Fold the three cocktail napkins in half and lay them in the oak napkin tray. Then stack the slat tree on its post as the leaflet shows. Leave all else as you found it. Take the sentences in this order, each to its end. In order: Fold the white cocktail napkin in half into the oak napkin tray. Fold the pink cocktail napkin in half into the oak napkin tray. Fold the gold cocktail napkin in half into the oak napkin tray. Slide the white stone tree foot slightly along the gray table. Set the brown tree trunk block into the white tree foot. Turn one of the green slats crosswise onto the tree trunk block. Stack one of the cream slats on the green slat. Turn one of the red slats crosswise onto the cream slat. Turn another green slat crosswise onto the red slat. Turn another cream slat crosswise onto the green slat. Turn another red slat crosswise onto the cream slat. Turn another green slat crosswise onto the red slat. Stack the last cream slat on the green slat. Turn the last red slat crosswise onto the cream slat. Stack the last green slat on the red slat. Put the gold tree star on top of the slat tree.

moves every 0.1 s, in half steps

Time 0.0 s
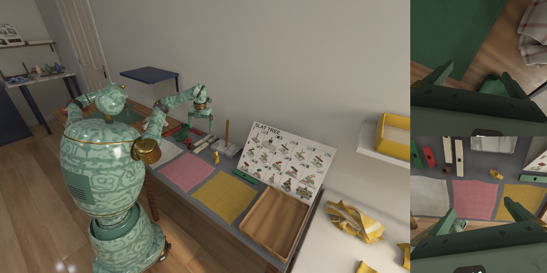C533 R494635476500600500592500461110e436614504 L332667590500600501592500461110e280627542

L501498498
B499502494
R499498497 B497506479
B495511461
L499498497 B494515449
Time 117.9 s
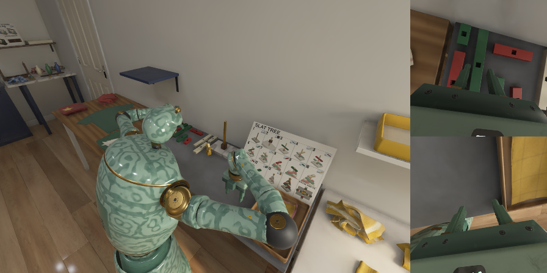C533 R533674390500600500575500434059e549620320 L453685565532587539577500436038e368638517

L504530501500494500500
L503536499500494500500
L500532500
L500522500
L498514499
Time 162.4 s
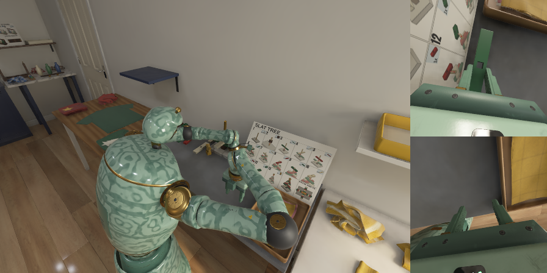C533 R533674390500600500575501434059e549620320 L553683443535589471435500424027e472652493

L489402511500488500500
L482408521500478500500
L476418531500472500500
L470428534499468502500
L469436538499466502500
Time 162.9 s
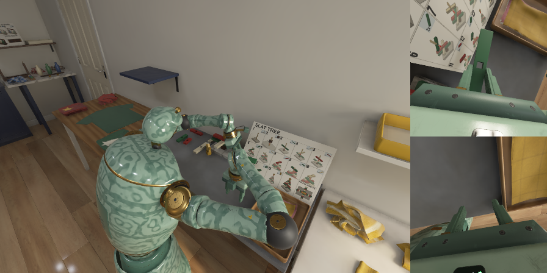C533 R533674390500600500575501434059e549620320 L548661450541589479455500411027e469636500

L471442538500464500500
L470446540500464500500
L472446541500464500500
L474446542499464502500
L478446543501464503500
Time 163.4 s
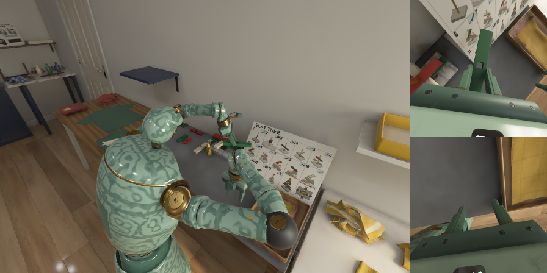C533 R533674390500600500575501434059e549620320 L541647461545589493486499401027e461623506

L481446546500464500500
L482448549500464500500
L484452549500464500500
L486456550502464501500
L486462550502466501500
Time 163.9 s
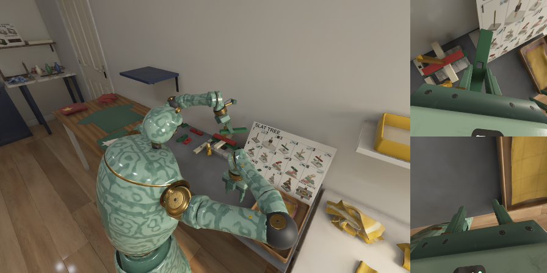C533 R533674390500600500575501434059e549620320 L536635474545589508519500402027e455610507

L485468552500466500500e483474500
L487476553500464500500
L485484552500464500500
L486492550502464501500
L486494550502464501500
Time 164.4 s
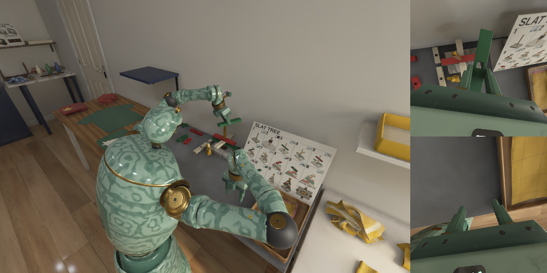C533 R533674390500600500575501434059e549620320 L533630487540589523550500413027e450604507

L488496549500464500500
L488496549500464500500
L486500548500468500500
L487502546500470500500
L489506534502480501500
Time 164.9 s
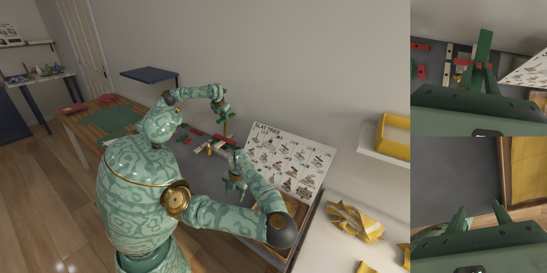C533 R533674390500600500575500434059e549620320 L530631500531589533573499432027e447601507

L493508519502488501500
L497506507
hold
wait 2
L499500497
L499504497
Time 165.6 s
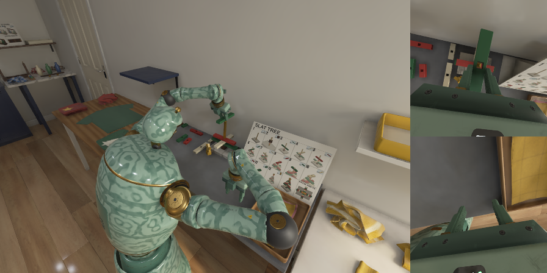C533 R533674390500600500575501434059e549620320 L529632502530589534575500434027e447601507

L498508499501500498500
L498510499
L498510499
L498508499
L498508499
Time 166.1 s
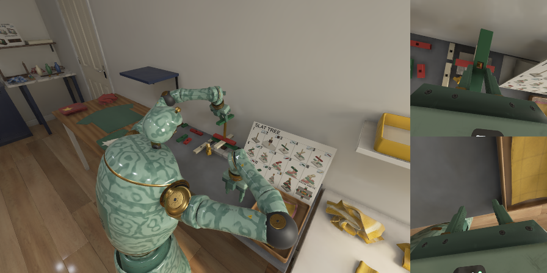C533 R533674390500600500575501434059e549620320 L529635502531589534575500434027e447602508

L498510499
L501510498
L499510497
L498508499
L498508499
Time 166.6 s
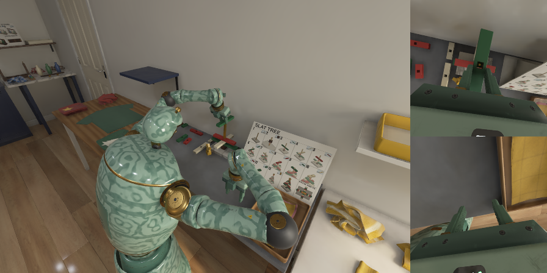C533 R533674390500600500575501434059e549620320 L529638502531589535575500434027e447603509

L498506499
hold
hold
hold
L499504497
L499512497
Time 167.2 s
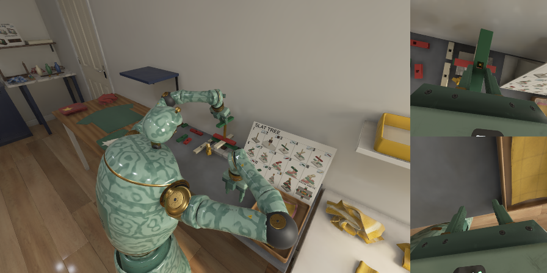C533 R533674390500600500575501434059e549620320 L529639502531589534575500434027e447604509

L499522497
L498528499
L498530499
L498532499
L496530499
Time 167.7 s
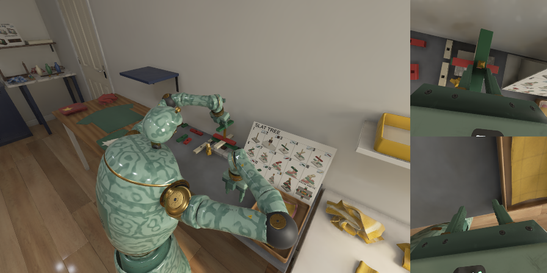C533 R533674390500600500575501434059e549620320 L530646502531589535575500434027e447608511

L497530497
L499530497
L499532497
L497532497
L497532497
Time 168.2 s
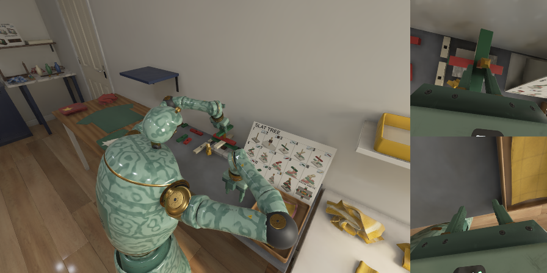C533 R533674390500600500575501434059e549620320 L530655502531589535575500434027e447612513

L496530499
L497530497
L497530497
L497528497
L497524497
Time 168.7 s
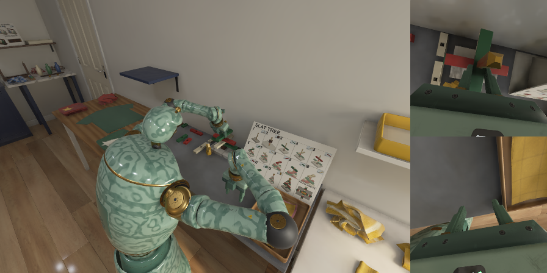C533 R533674390500600500575501434059e549620320 L530663502531588535575500434027e447616514

L497520497
L497514497
L497508497
L497504497
hold
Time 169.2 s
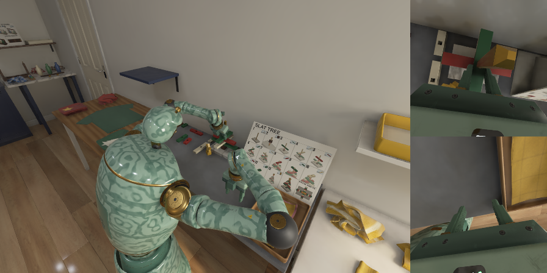C533 R533674390500600500575501434059e549620320 L530667502531588535575499434027e447618515

hold
hold
L498498499500500500500
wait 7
L498498499500500500513
hold
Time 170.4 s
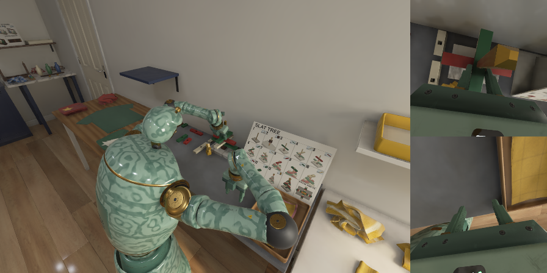C533 R533674390500600500575501434059e549620320 L530667502531589535575499434041e447618515

hold
hold
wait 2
L493482491
L483464483
L460460481
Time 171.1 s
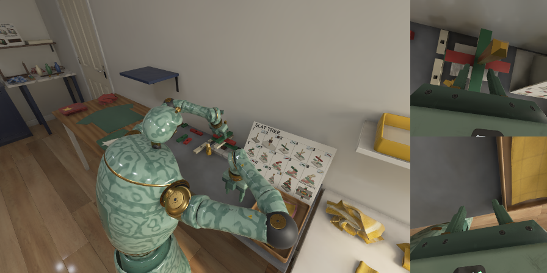C533 R533674390500600500575501434059e549620320 L527662500531588535575499434040e447616515

L437468485502500501497
L420482502
L413494521503498499500
L410504530
L410512530
